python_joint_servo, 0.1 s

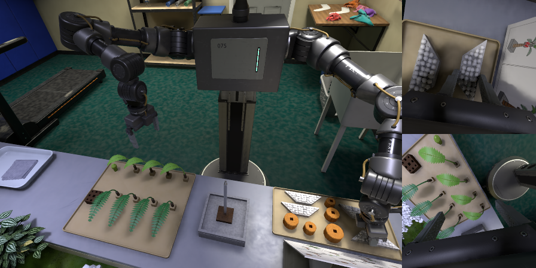R joints 124 50 -128 133 -68 7 -80, 397 -339 271, 0 0 -100, -92 40 -1, 110. L joints 81 37 -123 63 -59 -7 25, 569 501 32, 3 31 -95, 99 -10 0, 44. Torso joints 775. Base. Camera 993 24 845, -73 -17 -66, -17 98 -7
right.servo_j([2.157, 0.880, -2.238, 2.323, -1.187, 0.130, -1.389])
right.gripper.move(0.110)
left.servo_j([1.406, 0.649, -2.144, 1.093, -1.037, -0.117, 0.438])
left.gripper.move(0.044)
torso.move(0.775)
base.move(0.000, 0.000, 0.000)

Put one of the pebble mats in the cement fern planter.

left.servo_j([1.413, 0.653, -2.143, 1.102, -1.044, -0.118, 0.439])
left.gripper.move(0.034)
